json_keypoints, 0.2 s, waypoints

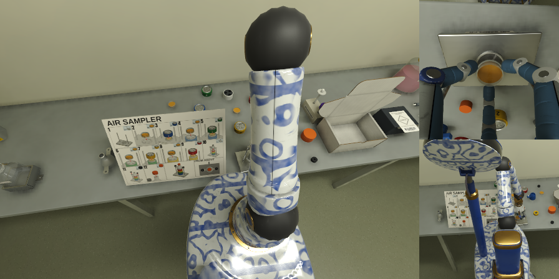R 325 -88 51, 0 0 -100, 44 90 0, 38, tips 0 -26 146, 24 14 146, -24 13 146. Base. Head -6 60. Camera 7 144 780, 50 -5 -87, -10 -99 0
{"arm": {"points": [324.7, -88.5, 170.6, 312.0, -114.6, 50.6, 337.5, -62.0, 50.7], "thumb": [0.0, -26.2, 146.4], "index": [24.3, 13.8, 146.3], "middle": [-24.0, 13.5, 146.3]}, "base": [0.0, 0.0, 0.000], "head": [-0.104, 1.049]}

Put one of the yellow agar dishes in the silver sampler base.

{"arm": {"points": [325.5, -87.7, 217.3, 310.4, -119.6, 97.3, 341.0, -55.6, 97.4], "thumb": [0.0, -35.2, 146.4], "index": [31.2, 18.3, 146.3], "middle": [-31.5, 18.0, 146.3]}, "base": [-0.1, 0.0, 0.000]}
